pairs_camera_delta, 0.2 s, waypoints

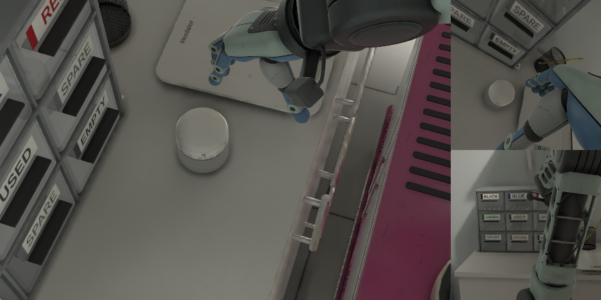R 33 -58 682, 9 54 84, -82 -44 37, 81, tips 13 -10 103, 18 89 104, 3 89 105, -11 90 102, -24 88 86. Camera 723, -1 -51 -86

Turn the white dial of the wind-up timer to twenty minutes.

done
